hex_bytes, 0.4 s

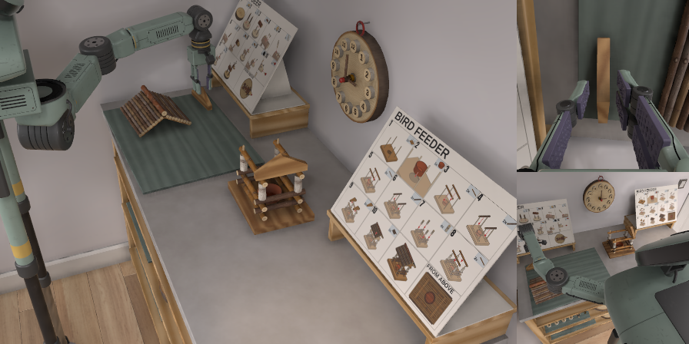R -188 902 1824, 0 100 0, -87 0 -49, 33. Base. Camera 982, 0 57 82, 100 -1 0

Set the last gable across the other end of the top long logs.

7FE7FF923800800800BA6800800800
